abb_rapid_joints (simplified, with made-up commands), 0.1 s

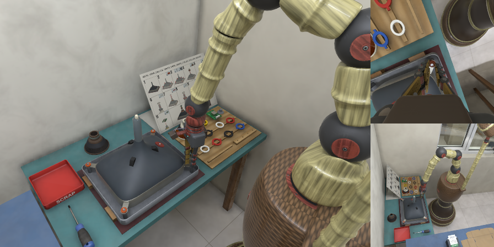R joints -3 14 48 102 0 15 123, 459 22 69, 0 0 -100, -86 51 0, 15. Torso joints 227. Base. Camera 81 609 834, 45 -63 -63, -79 -61 5
MoveAbsJ [-2.8,14.3,47.9,102.1,0.3,15.3,123.2], v10, fine, tool0;
g_MoveTo 14.6;
Set_torso [227.5];
Set_base [0.0,0.0,0.0];

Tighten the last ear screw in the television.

MoveAbsJ [-2.9,14.2,48.2,102.3,0.6,15.1,91.6], v40, fine, tool0;
